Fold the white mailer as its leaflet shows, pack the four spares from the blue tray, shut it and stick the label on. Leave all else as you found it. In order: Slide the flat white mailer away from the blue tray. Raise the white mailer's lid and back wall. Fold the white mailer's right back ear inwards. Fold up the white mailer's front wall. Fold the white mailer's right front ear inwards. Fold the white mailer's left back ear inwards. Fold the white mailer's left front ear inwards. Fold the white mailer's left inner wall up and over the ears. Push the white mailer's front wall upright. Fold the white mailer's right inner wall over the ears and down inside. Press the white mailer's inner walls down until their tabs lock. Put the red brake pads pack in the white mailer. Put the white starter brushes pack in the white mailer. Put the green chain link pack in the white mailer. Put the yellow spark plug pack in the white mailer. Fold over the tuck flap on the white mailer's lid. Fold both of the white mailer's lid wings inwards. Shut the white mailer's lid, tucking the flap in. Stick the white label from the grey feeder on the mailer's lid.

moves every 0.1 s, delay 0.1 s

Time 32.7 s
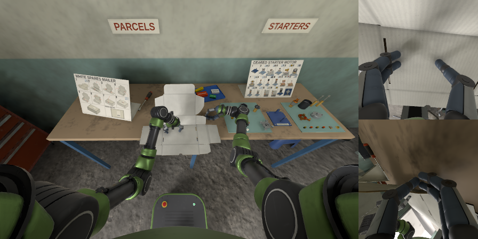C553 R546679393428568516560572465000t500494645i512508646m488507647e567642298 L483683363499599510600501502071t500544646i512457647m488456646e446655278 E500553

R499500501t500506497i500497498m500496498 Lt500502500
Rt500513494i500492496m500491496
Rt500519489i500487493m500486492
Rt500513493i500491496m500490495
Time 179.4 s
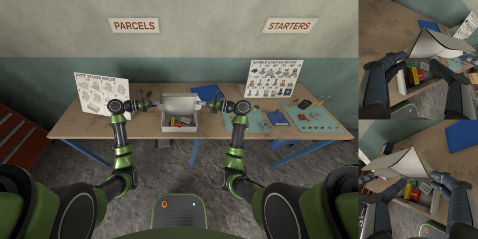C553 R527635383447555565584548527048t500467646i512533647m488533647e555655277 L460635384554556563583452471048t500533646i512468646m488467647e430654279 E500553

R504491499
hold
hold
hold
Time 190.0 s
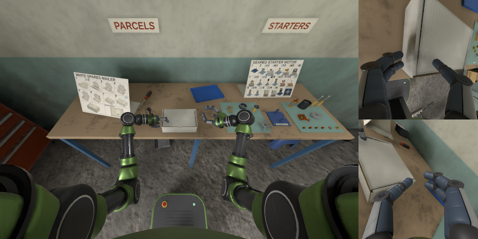C553 R535647377439523576546432557023t500480646i512520646m488520646e555658267 L465667369546581537586450502060t500539646i512462646m488462646e434658266 E500553

R503494526518489485500 L500464493496500498500t500491500i500508500m500508500
R502495527518489485500 L501470488489499495500t500488500i500512500m500512500
R501495527518489485500 L501476483483497492500t500488500i500512500m500512500
R500496527517489485500 L501480480479496491500t500487500i500512500m500512500
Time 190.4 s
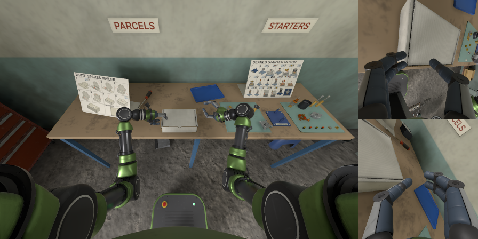C553 R536645385433518572526416546024t500479646i512520646m488520646e557655276 L465656367548582532585447506043t500530646i512470647m488470647e434657270 E500553

R499496527517489485500 L501485482482497492500t500488500i500512500m500512500
R499496526517489484500 L501490488488498494500t500497499i500502500m500502500
R499496527518490484500 Lt500490496i500508498m500508498
R499497527518490485500 L500498497498500499500t500499500i500502500m500502500
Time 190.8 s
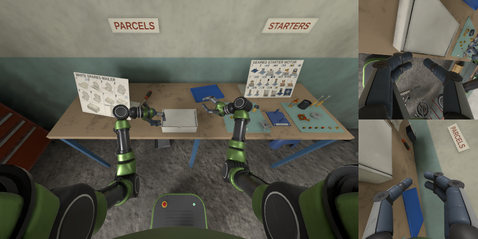C553 R536644394427517566506405531024t500479646i512520646m488520646e558651284 L466652361554582519580443519023t500519645i512480647m488480647e433657272 E500553

R499497525516490486500 Lt500492498i500506498m500506498
R499497520513492489500 L500499499t500488496i500510497m500510497
R499497513509495492500 Lt500500501i500501500m500501500
R499498506 Lt500498500i500503500m500503500
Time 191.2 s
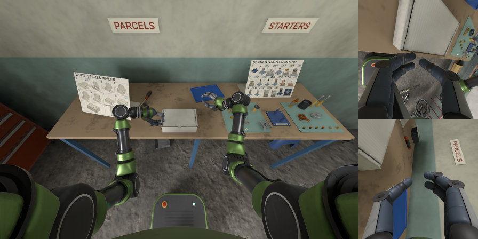C553 R536643402422517561489402514024t500479646i512520646m488520646e559647291 L466652361555582518580443519003t500508642i512488644m488488644e433657272 E500553

R499499502502499498500 Lt500508503i500496502m500496502
hold
hold
R500499499
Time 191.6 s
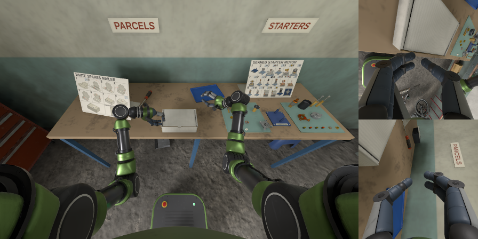C553 R535643404422518560486402511024t500479646i512520646m488520646e559646293 L466652361555582518580443519013t500515645i512485646m488485646e433657272 E500553

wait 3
R500498499
hold
hold
B502501502
B508505508
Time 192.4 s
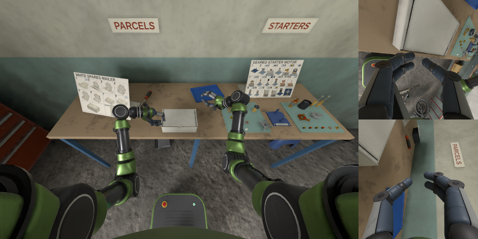C553 R535643404422518560486402511024t500479646i512520646m488520646e559646293 L466652361555582518580443519015t500516645i512485646m488485646e433657272 E500553

B517512517
B527518526
B535524534
B541528541
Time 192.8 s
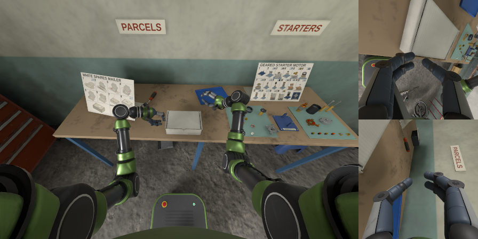C553 R535643405422517560487401511024t500479646i512520646m488520646e557646295 L465651362554582518580443519015t500516645i512485646m488485646e431657274 E500553

B546532546
B549534550
B550536552
B551536552
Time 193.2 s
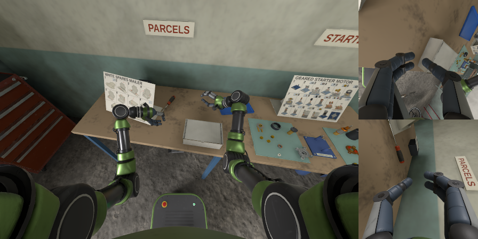C553 R535643404422517560486402511024t500479646i512520646m488520646e558646293 L466652361554582518580443519015t500516645i512485646m488485646e432657272 E500553

B550536551
R499499498 B547533548
B542530543
B537525537
